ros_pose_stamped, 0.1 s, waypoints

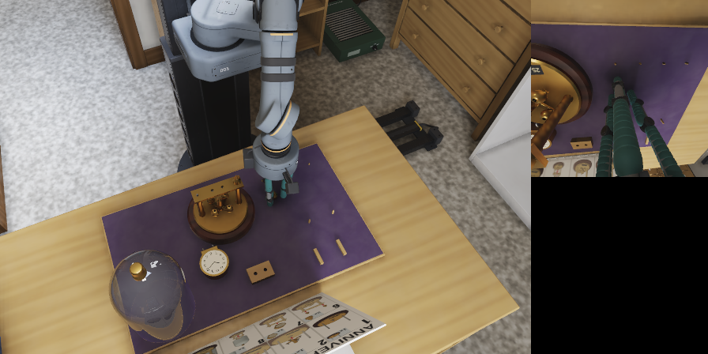R 500 -35 23, 0 0 -100, -66 75 0, 32. Base. Camera 1005 -293 975, -49 23 -84, 41 91 0
pose: {position: {x: 0.5003, y: -0.0354, z: 0.0228}, orientation: {x: -0.353, y: 0.936, z: -0.001, w: 0.001}}
gripper: {position: 0.0318}
base: {forward: 0.0000, left: 0.0000, turn_left: 0.000}

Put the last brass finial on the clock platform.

pose: {position: {x: 0.5006, y: -0.0355, z: 0.0229}, orientation: {x: -0.350, y: 0.937, z: 0.002, w: -0.004}}
gripper: {position: 0.0000}
base: {forward: 0.0000, left: 0.0003, turn_left: 0.000}
